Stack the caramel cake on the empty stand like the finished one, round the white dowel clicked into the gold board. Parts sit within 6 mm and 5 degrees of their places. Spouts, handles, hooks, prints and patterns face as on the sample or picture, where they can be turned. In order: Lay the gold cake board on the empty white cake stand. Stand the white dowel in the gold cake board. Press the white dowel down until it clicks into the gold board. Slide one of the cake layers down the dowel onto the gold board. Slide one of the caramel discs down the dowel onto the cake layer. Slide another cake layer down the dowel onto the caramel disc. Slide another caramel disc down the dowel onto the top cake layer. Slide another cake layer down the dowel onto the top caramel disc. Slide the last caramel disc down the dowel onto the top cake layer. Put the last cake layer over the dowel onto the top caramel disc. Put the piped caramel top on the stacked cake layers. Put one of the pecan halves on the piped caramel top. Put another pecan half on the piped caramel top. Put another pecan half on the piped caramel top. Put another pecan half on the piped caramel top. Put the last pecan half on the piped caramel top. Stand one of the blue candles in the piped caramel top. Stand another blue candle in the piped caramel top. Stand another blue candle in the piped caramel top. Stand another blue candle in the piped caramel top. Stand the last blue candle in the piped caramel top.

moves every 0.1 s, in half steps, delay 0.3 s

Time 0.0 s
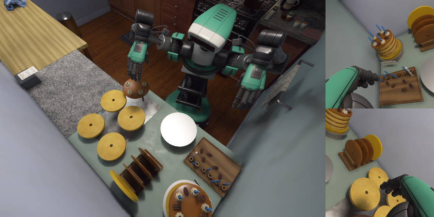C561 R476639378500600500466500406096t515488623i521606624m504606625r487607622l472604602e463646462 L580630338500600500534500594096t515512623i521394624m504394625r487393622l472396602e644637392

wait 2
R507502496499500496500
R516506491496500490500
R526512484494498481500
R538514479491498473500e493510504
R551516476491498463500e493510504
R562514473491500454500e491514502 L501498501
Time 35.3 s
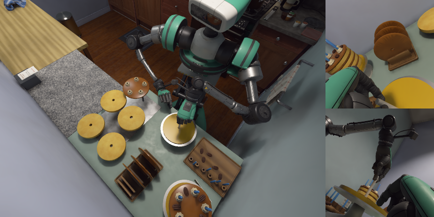C561 R514707368528537411512407465016t515525625i515568626m506543574r490540566l478539560e453674478 L526679330500600491543508590000t515462624i516443625m507455563r490457556l478458551e614660331

hold
L501504499
L501498499t502482493i504519492
L501498499t501494498i501507498
L500496500t499500500i499500500
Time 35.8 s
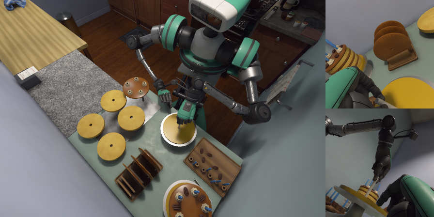C561 R514707368528537411512407465016t515525625i515568626m506543574r490540566l478539560e453674478 L526679330500600491543508590000t515462624i516443625m507455562r490457556l478458551e614661331

Lt499501500i496499500
L500496503t500501500i498498500
L500498506t501502499i499498499
L501498507503500500500t501506499i499494499m500500502r500501501l500501501
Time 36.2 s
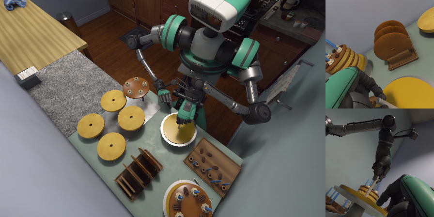C561 R514707367528537411511407465016t515525625i515568626m506543574r490540566l478539560e453674478 L526679330500600491543508590000t514463624i517441626m507455562r490457556l478458551e614660331

L501500507t500512500i499488500r500501502
L501500507t500517501i499484501m500500505r500502506l501502505
L501500507501500499500t500519501i500483501m500501508r500501504l501501504
L501500507503500500500t500519500i500483500m500502508
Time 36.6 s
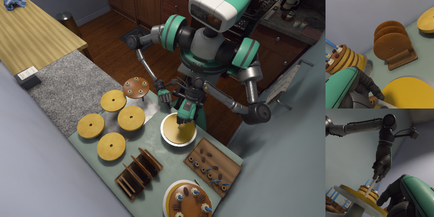C561 R514707367528537411512407465016t515525625i515568626m506543574r490540566l478539560e453674478 L526678331500600493543507590006t515467623i515437625m507455563r490458556l478459551e613660331

L501500507503500500500t500517500i500484500m500500505r500502503l500500502
L501502507m500500503r500502503
L501502507503500500500t500506500r500501503l500500502e500492497
L501502507e502486496
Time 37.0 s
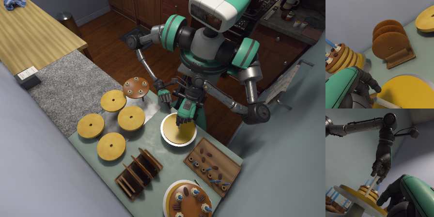C561 R514707367528537411512407465016t515525625i515568626m506543574r490540566l478539560e453674478 L526679332500600494543505590039t515490624i515415626m507457572r490459561l478460555e613661331

L501500507503500500500r500499501l500500502e502484496
L500498508r500499501e500486497
L501500510503500500500r500499501e500492500
L501500507r500500501l501500501
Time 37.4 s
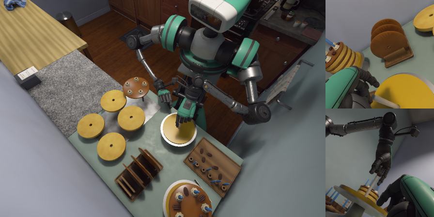C561 R514707367528537411511407465016t515525625i515568626m506543574r490540566l478539560e453674478 L526679334500600495543504590052t515499624i515408626m507457574r490461564l478461558e613659330

L501500507503500500500r500500501
L501502507
L501502507501500499500e499494499
L500500506501500499500e497488497
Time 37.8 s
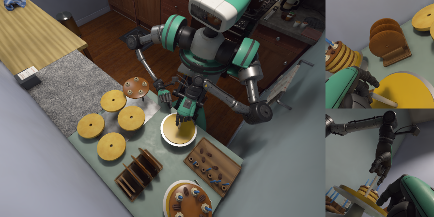C561 R514707367528537411512407465016t515525625i515568626m506543574r490540566l478539560e453674478 L526679335500600497543503590052t515499624i515407626m507457574r490460566l479461559e613658330

L500498503e500490497
hold
hold
L503504500503500500500
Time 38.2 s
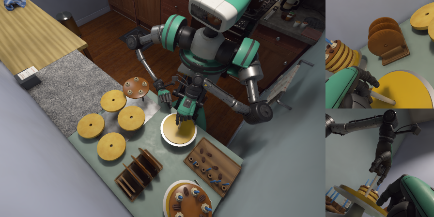C561 R514707367528537411511407465016t515525625i515568626m506543574r490540566l478539560e453674478 L526679337501600498543501590052t515499624i515407626m507457574r490460566l479461559e613656330

L503508500504500502500
L501512499
L500514500
L500518500
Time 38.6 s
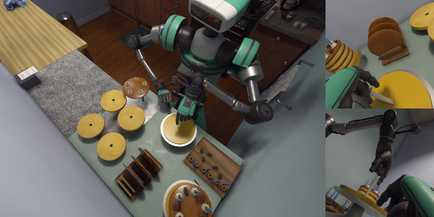C561 R514707367528537411511407465016t515525625i515568626m506543574r490540566l478539560e453674478 L526680337501600499543500590052t515499624i515407626m507457574r490460566l479461559e614657330

L500524503
L501528501m499500501
L501532501
L500524500
